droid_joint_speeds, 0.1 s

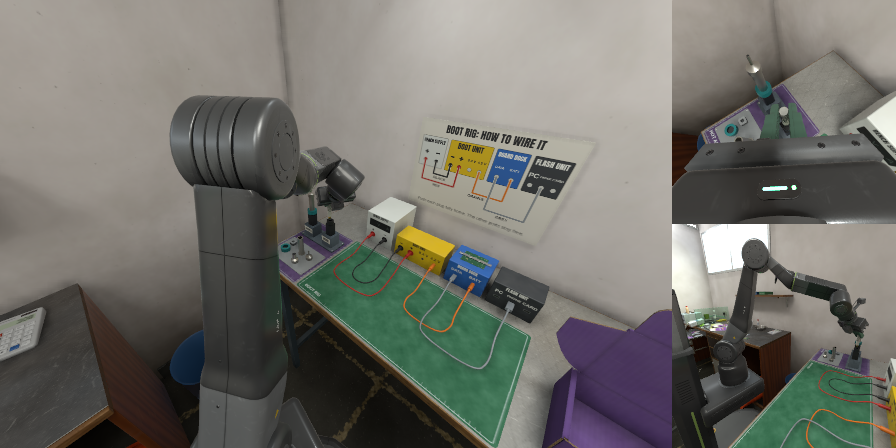R joints 49 30 74 36 38 130, 502 -466 179, 69 -24 -68, -34 -94 0, 12. Torso joints 347. Base. Head -36 34. Camera -98 -55 587, 67 -49 -56, -59 -81 0

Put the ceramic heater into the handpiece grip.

[0.03, 0.04, 0.06, 0.10, -0.06, -0.13, 1.00, 0.000, 0.000, 0.000, 0.00, 0.00, 0.00]
